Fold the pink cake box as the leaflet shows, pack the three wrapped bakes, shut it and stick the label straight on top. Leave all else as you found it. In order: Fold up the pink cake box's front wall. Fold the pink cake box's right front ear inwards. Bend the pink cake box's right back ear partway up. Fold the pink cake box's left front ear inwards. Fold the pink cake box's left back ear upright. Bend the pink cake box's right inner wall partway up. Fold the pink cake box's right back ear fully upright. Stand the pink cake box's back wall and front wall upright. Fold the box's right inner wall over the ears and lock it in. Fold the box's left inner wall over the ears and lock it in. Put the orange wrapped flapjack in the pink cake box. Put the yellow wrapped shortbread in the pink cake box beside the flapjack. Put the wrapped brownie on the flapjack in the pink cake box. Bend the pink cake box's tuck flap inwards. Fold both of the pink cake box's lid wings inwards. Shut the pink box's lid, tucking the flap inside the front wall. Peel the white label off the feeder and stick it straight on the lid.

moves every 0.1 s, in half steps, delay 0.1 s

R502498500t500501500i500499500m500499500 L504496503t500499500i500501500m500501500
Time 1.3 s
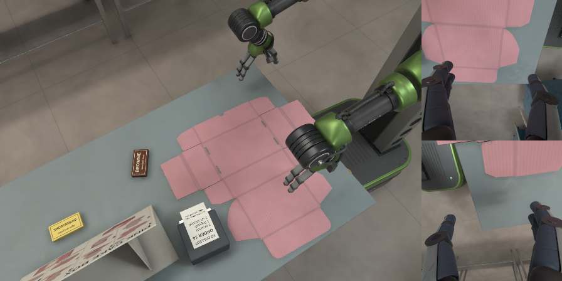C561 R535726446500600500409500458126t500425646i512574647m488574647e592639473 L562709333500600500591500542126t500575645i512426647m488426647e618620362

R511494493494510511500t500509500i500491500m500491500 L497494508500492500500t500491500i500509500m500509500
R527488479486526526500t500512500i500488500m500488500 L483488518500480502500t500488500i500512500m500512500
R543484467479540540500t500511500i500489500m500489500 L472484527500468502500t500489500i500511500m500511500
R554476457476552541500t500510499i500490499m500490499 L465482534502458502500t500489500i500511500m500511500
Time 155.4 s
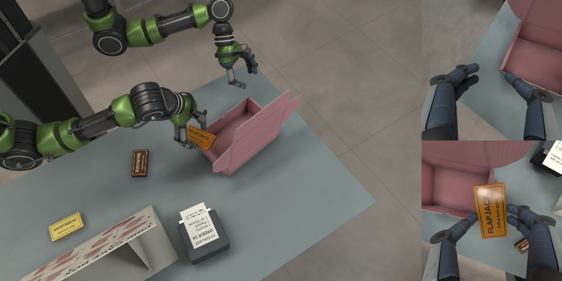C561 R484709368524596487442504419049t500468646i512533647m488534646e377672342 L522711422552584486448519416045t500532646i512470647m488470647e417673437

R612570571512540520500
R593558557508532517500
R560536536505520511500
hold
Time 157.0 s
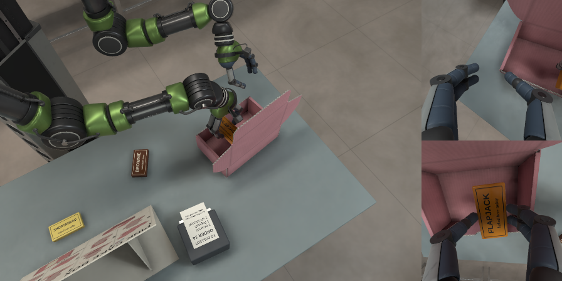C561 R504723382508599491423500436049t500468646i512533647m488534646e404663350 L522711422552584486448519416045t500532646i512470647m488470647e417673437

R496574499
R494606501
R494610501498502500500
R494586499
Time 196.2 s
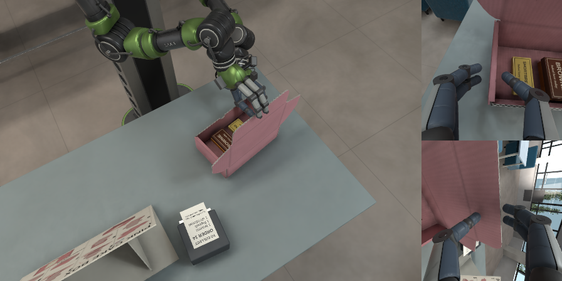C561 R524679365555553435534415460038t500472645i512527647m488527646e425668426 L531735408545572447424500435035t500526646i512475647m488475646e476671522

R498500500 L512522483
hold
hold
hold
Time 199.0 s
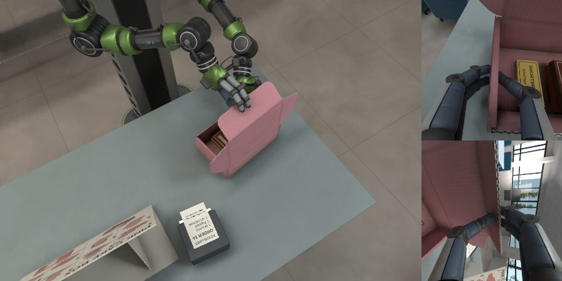C561 R515688375562526426517403480000t500498640i512511645m488511645e403673436 L534740405546571447424500435003t500512644i512492645m488492646e479672516

R510538489473500476500
R510536487473500476500
R507538491473498476500
R505538493475498478500
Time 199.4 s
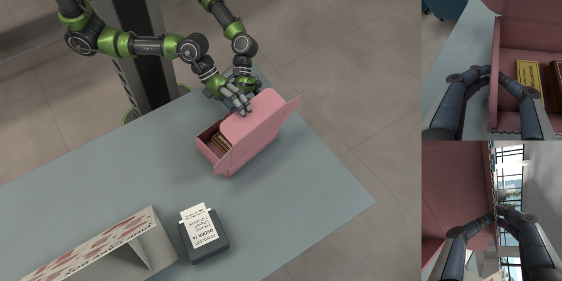C561 R517692374564506424504400495000t500496641i512510645m488510644e399673437 L534740405546571447424500435003t500512644i512492645m488492645e479672516

R503540496476498481500i500481490m500483491
R503538496478500481500
R503538494478500481500
R505536491480500483500
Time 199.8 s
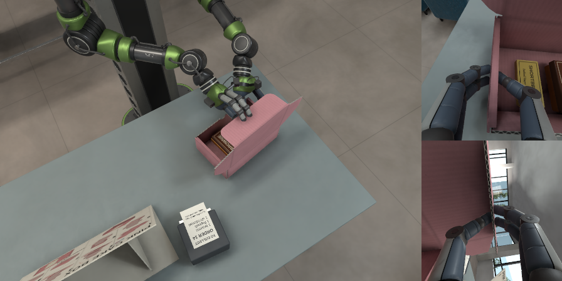C561 R517697373564488424492401509000t500495642i512509645m488509644e398673438 L534740405546571447424500435003t500512644i512492645m488492645e479672516

R508536489480500483500
R510536489482500483500
R510534487482500483500
R510532485484500486500t500513493m500485493
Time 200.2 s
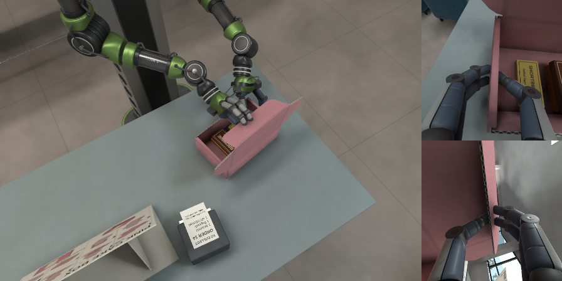C561 R519701371562473427483404520000t500494642i512509645m488509644e401673437 L534740405546571447424500435003t500512644i512492645m488492645e479672516

R512532483482500485500
R512530485484500486500
R509524491
hold
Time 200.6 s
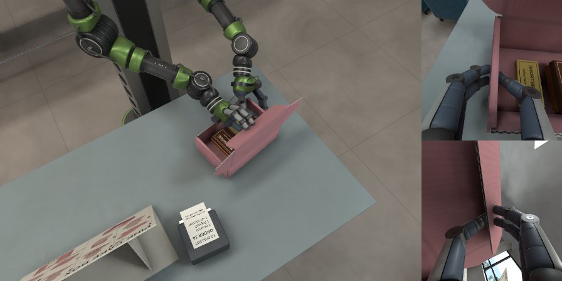C561 R521705369559460430474408530000t500493643i512509645m488509644e408672435 L534740405546571447424500435003t500512644i512492645m488492645e479672516

hold
hold
hold
hold
R491500509509500509500t500508496i500490496m500492497 L498506502t500488495i500510496m500510496
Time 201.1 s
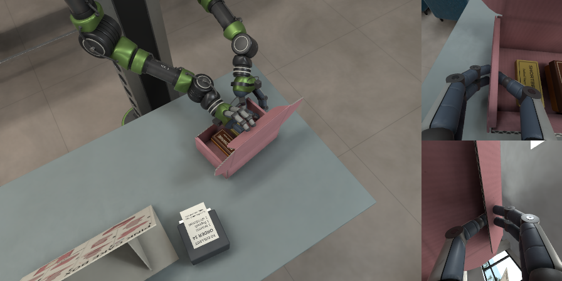C561 R521705369559458431473409531000t500493643i512510645m488510644e411672434 L534740405546571447424500435003t500512644i512492645m488492645e479672516

R482488516516500516500t500501500i500499500m500499500 Lt500499500i500501500m500501500
R475478523523498521500t500499500i500501500m500502500 Lt500502500i500499500m500499500
R472470527525498524500t500497500i500503500m500503500 Lt500502500i500497500m500497500
R474460527527498524500t500496500i500503500m500503500 Lt500503500i500496500m500496500
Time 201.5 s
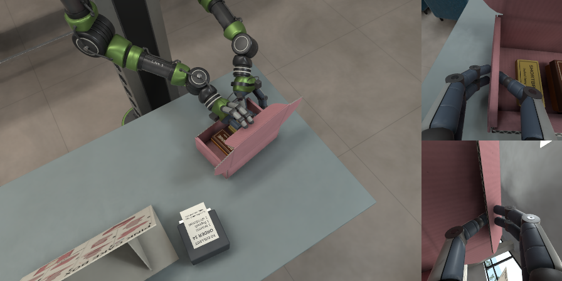C561 R519703371562469428480405524003t500492644i512512645m488512645e405673436 L534740405545572447424500435007t500515645i512491646m488491646e479672516

R476452525527498524500t500489500i500508500m500508500 Lt500508500i500489500m500489500
R480444526527498522500t500481502i500519501m500520501 Lt500519501i500481501m500481501
R478446527525498522500t500482502i500522501m500523501 L497492504t500516501i500483501m500483501
R469462536520498515500t500487501i500513500m500515501 L488470517500504500500t500509500
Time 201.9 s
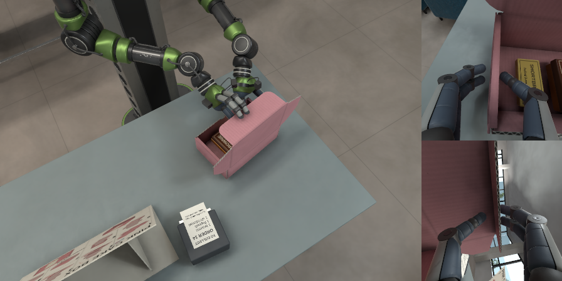C561 R515696374565488425492401509029t500478645i512524646m488524646e395673438 L534741405545572447424500435032t500527645i512478646m488478646e479672516

R454480542517498508500i500504500m500503500 L480444532498506500500t500502500i500494500m500494500
R442494541516498502500t500497500i500498500m500497500 L479422538498512500500
R433500531520496499500 L487412537496518497500
R430506507533496496500 L503404527494528497500
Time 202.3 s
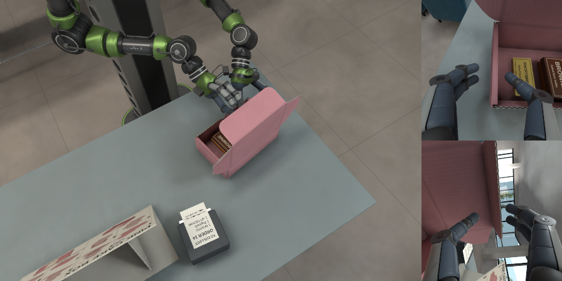C561 R508693381566500425497400498046t500469645i512532646m488532646e388672439 L531732409543571445421499438046t500532645i512469647m488469647e476671521

R432508483545494496500t500499500 L520402515492536497500
R436508463555492495500 L545400498488546496500
R442506454559490494500 L564404486486554496500
R448504449561488494500 L582412479486558496500
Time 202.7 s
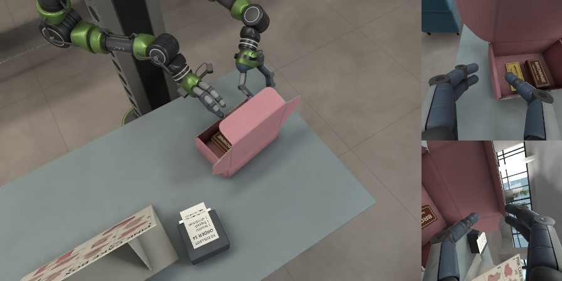C561 R497695378569517429496404474046t500468645i512531646m488531646e379670444 L534716411532568434411498455046t500532645i512469647m488469647e473671520

R457504444562488492500 L590422474486562496500
R466502439564488492500 L599434471486562496500
R472502434566488493500 L605446470486560496500
R478502426568488493500 L609460466483552492500
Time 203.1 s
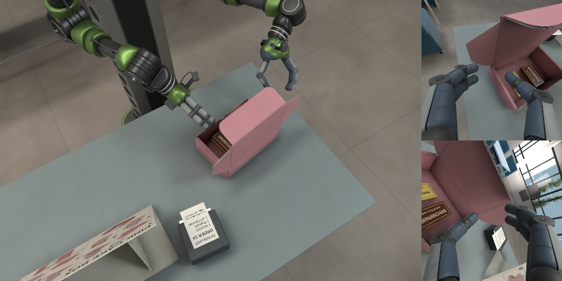C561 R490697369574536443495419442046t500468645i512531646m488531646e384671450 L548704406509561422401498488046t500532645i512469647m488469647e488673505

R482502421568488493500 L607472466481540487500
R487502414568488493500 L576482474485524488500
R492502408570488493500 L542490487
R497502403568492491500
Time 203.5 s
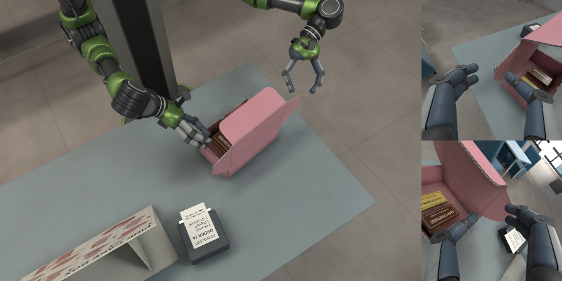C561 R488698357579551465497446416046t500468645i512531646m488531646e399673438 L564700400494554416400503509046t500532645i512469647m488469647e510668492

R501502401566496489500
R503504400562504486500
R506504406556510487500
R505502432540510491500
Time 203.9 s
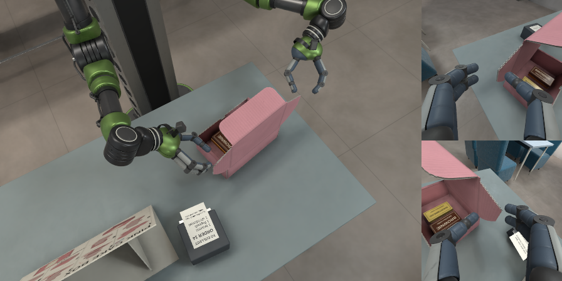C561 R489699341583554486496480402046t500468645i512531646m488531646e409669415 L565699400494553416401504510046t500532645i512469647m488469647e512667491

hold
R499500490508504497500 L498498502
R498498500
hold
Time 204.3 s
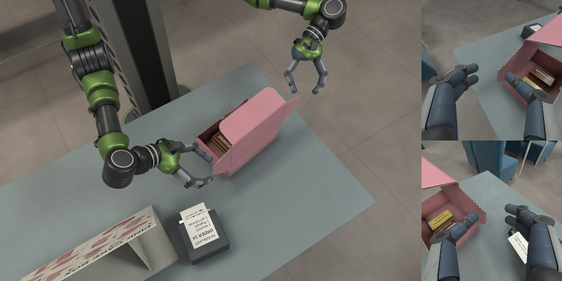C561 R489699334584553490492494401046t500468645i512531646m488531646e411666404 L565699400494554416401504510046t500532645i512469647m488469647e512667491

hold
R514514514502496502500t500505500i500496500m500496500 L485514488502506502500t500495500i500505500m500505500
R529528526504490503500 L471528474503512504500
R542540536505486505500i500496500 L458540464505516505500t500495500i500505500m500505500
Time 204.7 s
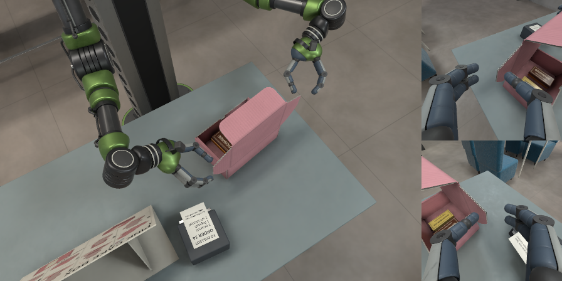C561 R490700335584553491493494400042t500470645i512529646m488529646e411666404 L564700399493554416401504511042t500530645i512471647m488471647e512667491

R542542536505484505500t500504500i500496500m500496500 L457542462505516505500t500499500i500501500m500501500
R531530528506488503500i500498500m500499500 L467530473t500494499i500505499m500505499
Rt500510498i500493499m500494499 L482516485502506502500t500498500i500502500m500502500
Rt500502500i500499500m500499500 Lt500495499i500504499m500504499
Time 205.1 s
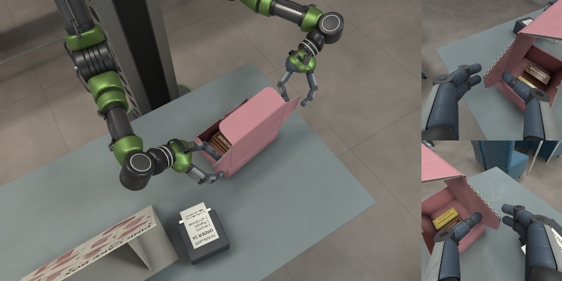C561 R496707340583555499500497400034t500475645i512525646m488526646e415665402 L558707394485556418402501519033t500525645i512475646m488475646e513665487

Rt500508498i500494499m500494499 Lt500501500i500500501m500500501
Rt500496501i500501501m500500501
Lt500502501
Rm500502501
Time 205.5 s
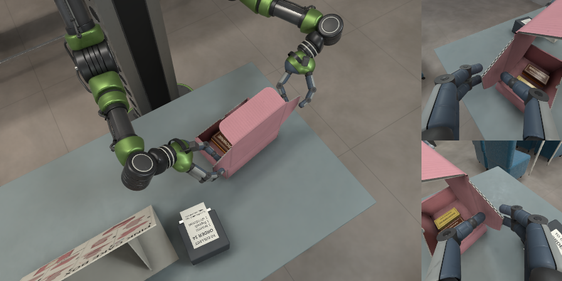C561 R497707341583555500501498400026t500479645i512522646m488522646e415664402 L557707393484556419402501519032t500524645i512476647m488476647e514665486

hold
Ri500501500 L500498502m500500499
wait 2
Rt500505500i500495500m500495500 Lt500495500i500506499m500505500
L498498502m500504501
R498498502500500502500i500495500 L498498502502498500500t500495500i500506500m500504501
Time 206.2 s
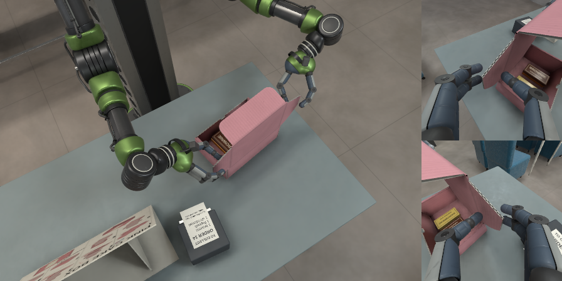C561 R497707341583555500501498400030t500476645i512523647m488523646e415664402 L557707393484556419402501519031t500524646i512476647m488477646e514665486

R497498504t500505500i500495500m500495500 L497498504t500495500i500505500m500505500
Rt500505500i500495500m500495500 Lt500495500i500505500m500506500
R497498504502500502500i500495500 L496498503500498500500t500495500i500505500m500506500
Rt500505500i500494500m500495500 L496498503500498500500t500495500i500505500m500506500
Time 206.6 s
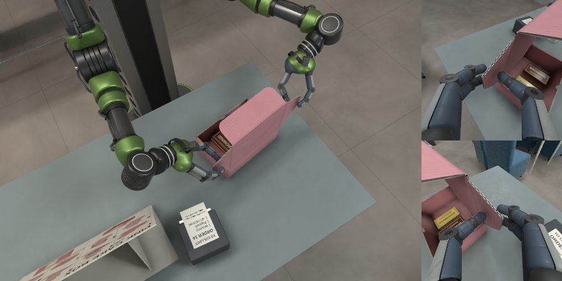C561 R497707341583556499501498400017t500482645i512517647m488517647e415664402 L557707394485557419402500519018t500518646i512483647m488482647e513665486

R497498504t500505500i500494500m500495500 Lt500495500i500505500m500506500
Rt500505500i500494500m500495500 L496498503502498500500t500495500i500505500m500506500
Rt500499500i500494500m500500499 Lt500499500i500505500m500501499
R497500504502500502500i500494500 Li500505500
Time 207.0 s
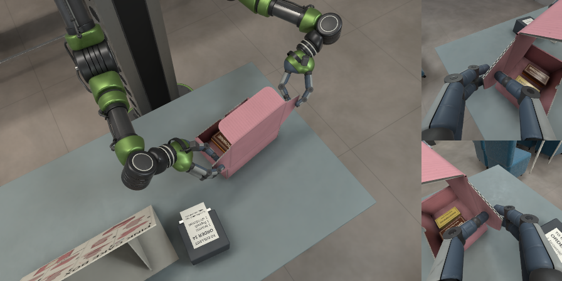C561 R496707341582557500501499400008t500486646i512510647m488513647e415664402 L557707394486557419402500518008t500513646i512489647m488487648e513666487

Rt500506498i500496498m500494498 L497500504500498500500i500505500
Rt500517493i500490495m500487496 Lt500493497i500503498m500508498
R498498502t500526487i500485491m500479492 Lt500483492i500510494m500516494
Rt500526485i500484490m500478489 Lt500475486i500516490m500522490
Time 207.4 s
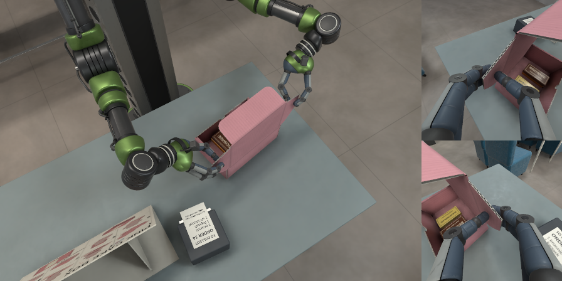C561 R496707342582557500501499400003t500488645i512504645m488512646e415664402 L557707394486557419401500517005t500512646i512494647m488487647e512666487

Rt500523487i500483491m500479490 Lt500475485i500517490m500522489
R498498500500500500500i500483491 Lt500476486i500516491
Lt500477487m500521490
hold
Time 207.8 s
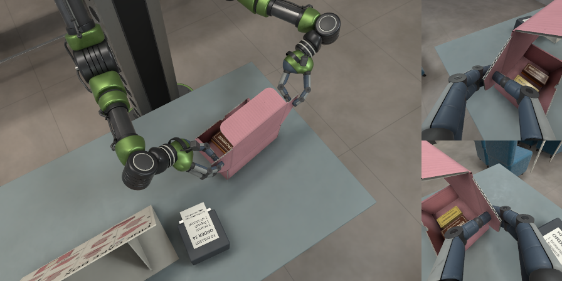C561 R496707342582557501501499400000t500491644i512504645m488510646e415664402 L556707394486557419401500517000t500509644i512496645m488490646e512666487

R495498505500508500500 L497498504502490498500
R490502513500522502500 L491500509504478499500
R487502520501534504500 L482502512504466501500
R486502528501540504500 L476502515504460501500
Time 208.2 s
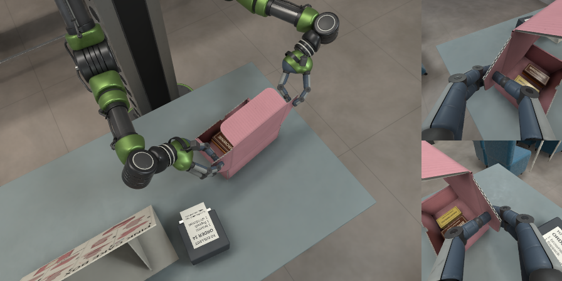C561 R496707342582558498498499400000t500491644i512504645m488510646e414665404 L556707394489558419401501513000t500509644i512496645m488490646e510667489

R488502531501542506500 L472502514506458501500
R492500531501542506500 L470502512506458501500
R496500534503544506500 L469500508506456503500
R499498536503546506500 L465498503508452503500
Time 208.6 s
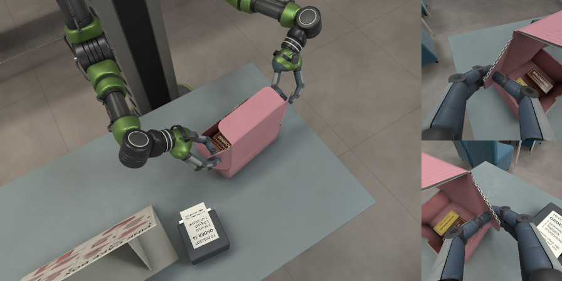C561 R494707346577560481477499403000t500491644i512503645m488510646e409670417 L553707396507560421400501492000t500508643i512496644m488490647e499671496

R505498541505548507500 L460498501508450503500
R506496543505550507500 L456496498508450503500
R511496540505550507500 L458498494508450503500t500479489m500522489
R516496534505546505500 L465496489507454505500
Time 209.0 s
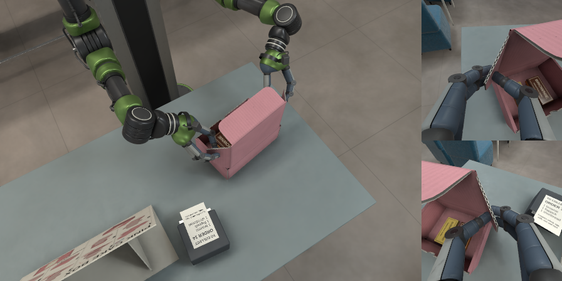C561 R495707351568564464453500412000t500492644i512504645m488508645e404672430 L548707397526564428406500466000t500507643i512495644m488490646e488672504

R518496529505544505500 L470496486505456505500
R521496527505542505500 L472496482505458507500
R521496527505542505500i500482490m500484492 L472498482505458505500t500479488i500518491m500519491
R523498527505540505500 L472498480505460505500
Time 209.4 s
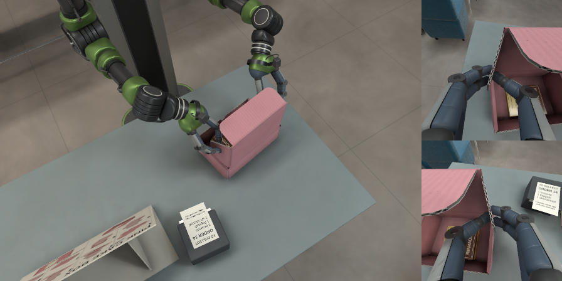C561 R497707355554567450432500427000t500492644i512504645m488507645e400673436 L543707395541568439417500444000t500508644i512495644m488492646e483673509

R523498527507540505500 L472498480505460505500
R523496525507540505500 L472498480505460507500
R519496523506534503500 L478496483503466504500
R514496516 L483496488
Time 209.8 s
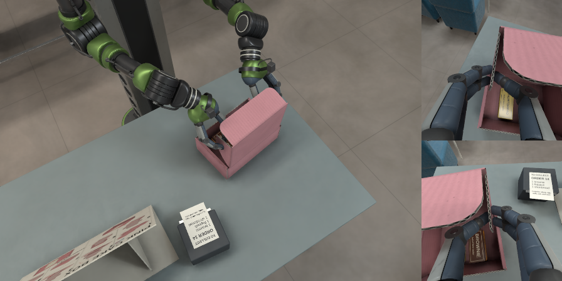C561 R500707358539571441417500444000t500492644i512505645m488506645e398673438 L540706393552571452432500427000t500508644i512495645m488493646e483673509

hold
Rt500521489i500480490m500486493 Lm500516492
L494498499500500502500
hold
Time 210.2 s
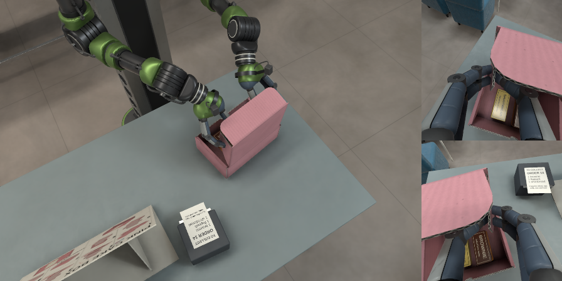C561 R501706359533571439412500452000t500492644i512506645m488506645e398673438 L538706392556571458439500420000t500508644i512494645m488494645e484673508

hold
hold
R494504515495500493500t500520489i500483492m500487494 L489506509495502495500t500479489i500516493m500514493
R487512524487500488500t500518491i500485493m500489495 L479514519487504488500t500482490i500514493m500512494
R479520534482498483500t500516492i500486493m500490495 L472520527482504483500t500483491i500513494m500511494
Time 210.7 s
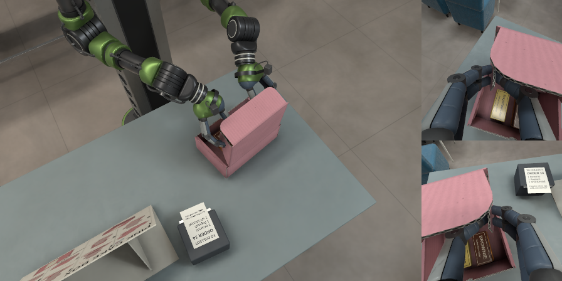C561 R501707360534570437412501452000t500492644i512506645m488506645e398673438 L538706392556570457440499420000t500508644i512494645m488494645e484673509

R475524535480498483500t500515493i500485493m500491496 L470526530480504483500t500484492i500515493m500510495
R475528533478498483500t500514493i500484493 L472530529478504483500t500485493i500515494
R478532531478498481500m500492496 L474532527478504483500t500486493i500514494m500509496
R478534527480498481500t500513493i500485493 L476536525478506483500
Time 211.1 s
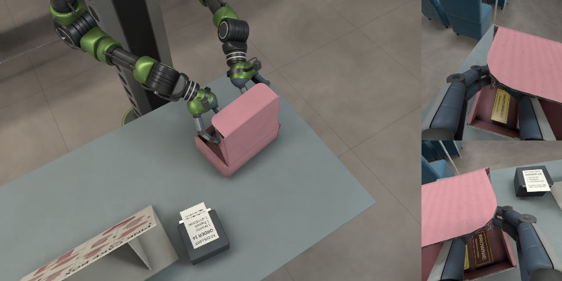C561 R497709364541559430412503452000t500491644i512506645m488506645e390672444 L534709396562559448438496422000t500508644i512494645m488494645e480672518

R480538528480498481500t500513494i500487495m500493497 L477538523480506483500t500486493m500508496
R483538524482500483500 L479538521480504483500
R485538520482500485500i500485494 L481538520482504485500
R486536516483500488500t500512494i500484493 L486538516484504486500t500487494m500507497
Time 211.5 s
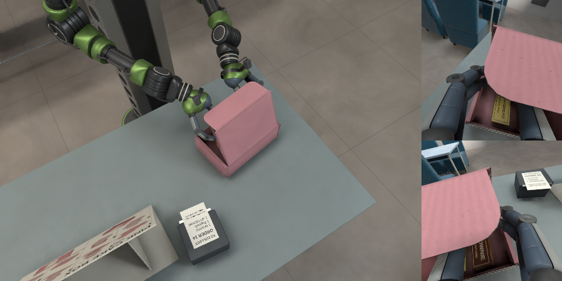C561 R494714368547545424413507451000t500491644i512507645m488506645e383671448 L531714400566546440436492424000t500508644i512493645m488494645e478671525

R488536515485500488500 L488536515485502488500
R490536513485500490500 L490536511487502488500
R493530507489500492500 L495530509489502490500
R496522503493500495500
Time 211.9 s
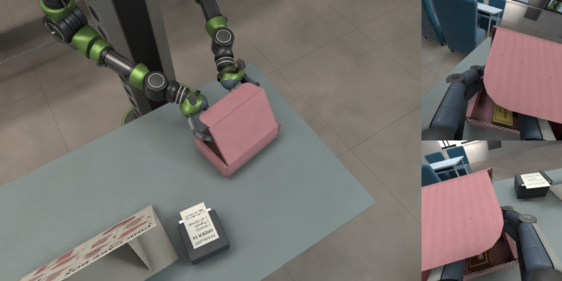C561 R492718371549535420414509450000t500491644i512507645m488506645e381670448 L529719402568535436434490425000t500508644i512493645m488494645e477670528

R500508502498498500500 L498508500500502498500
R506496499505498505500 L499496494508500503500
R509484495511498510500 L502484488511500508500
R511478491513500512500 L506478487513500512500
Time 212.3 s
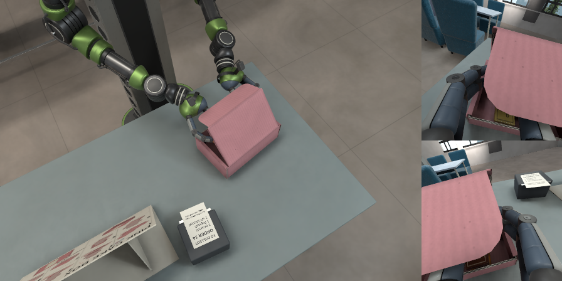C561 R492719371550534420414509450000t500491644i512507645m488506645e381670448 L529719402568535435434491426000t500508644i512493645m488494645e477670528

R510478489513500512500 L508478489513498510500
R505486493 L507486493
hold
L500498498504500503500
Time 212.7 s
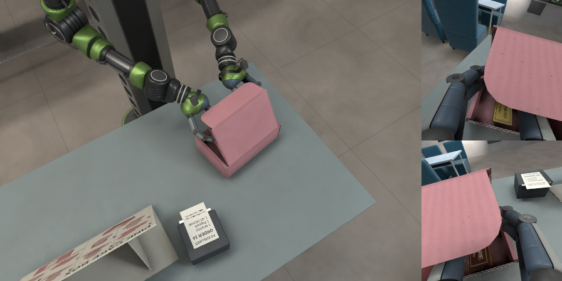C561 R493716369548541422413508451000t500491644i512507645m488506645e382670448 L530716401567541438435492424000t500508644i512493645m488494645e477670527

R502500500502500502500
hold
hold
hold
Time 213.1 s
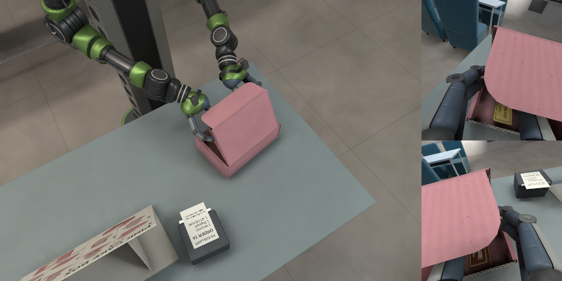C561 R493716369547542423413507451000t500491644i512507645m488506645e382670448 L530716401567543439435492424000t500508644i512493645m488494645e478670527

hold
R498502500500494502500 L502502502502506498500t500489495i500513495m500505498
R494502497499488504500 L505502505504510499500t500495498i500506498m500502499
R493502495499484506500 L507502509506514497500t500501500i500499500m500499500
R491500495499484508500 L509500509506514497500t500502500i500498500m500498500
